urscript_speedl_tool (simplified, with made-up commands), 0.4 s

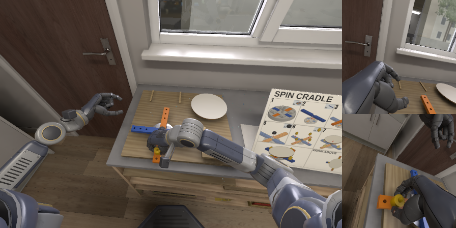R -55 541 256, -3 100 -1, -86 -2 50, 22, tips 15 29 123, 24 66 125, 7 65 124, -10 43 56, -22 42 51. L -215 406 394, 77 53 36, 18 36 -92, 27, tips 15 -18 124, 15 -76 126, 6 -44 74, -10 -40 66, -22 -40 59. Base. Head 0 50. Camera 606, 0 76 65, 100 0 0

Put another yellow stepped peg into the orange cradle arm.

right: speedl(in_tool([0.001, 0.002, -0.025, 0.00, 0.00, 0.00]), a=5)
right: rq_move(236)
right: set_thumb([0.000, 0.000, 0.000])
right: set_index([0.000, 0.000, 0.000])
right: set_middle([0.000, 0.000, 0.000])
right: set_ring([0.000, 0.000, 0.000])
right: set_little([0.000, 0.000, 0.000])
left: speedl(in_tool([-0.001, -0.001, 0.001, 0.00, 0.00, 0.00]), a=5)
left: rq_move(183)
left: set_thumb([0.000, 0.000, 0.000])
left: set_index([0.000, 0.000, 0.000])
left: set_middle([0.000, 0.000, 0.000])
left: set_ring([0.000, 0.000, 0.000])
left: set_little([0.000, 0.000, 0.000])
set_base([0.000, 0.000, 0.000])
set_head([0.00, 0.00])
